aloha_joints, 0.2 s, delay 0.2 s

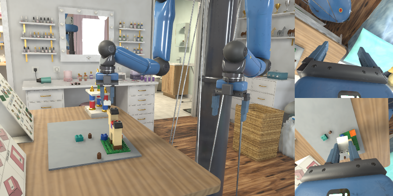R joints 10 -4 116 0 -112 -59, 392 -273 188, 0 -1 -100, -75 66 0, 30. L joints 1 -29 136 0 -107 -1, 251 220 193, 0 0 -100, 0 100 0, 94. Torso joints 828. Base. Camera 1091 535 424, -75 -62 -20, -64 77 3
[0.022, -0.506, 2.381, -0.001, -1.875, -0.023, 1.00, 0.179, -0.078, 2.030, -0.006, -1.951, -1.031, 0.32, 0.828, 0.000, 0.000, 0.000]

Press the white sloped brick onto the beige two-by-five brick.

[0.021, -0.508, 2.383, 0.000, -1.875, -0.022, 1.00, 0.035, -0.048, 2.040, -0.001, -1.995, -1.075, 0.00, 0.828, 0.000, 0.000, 0.000]
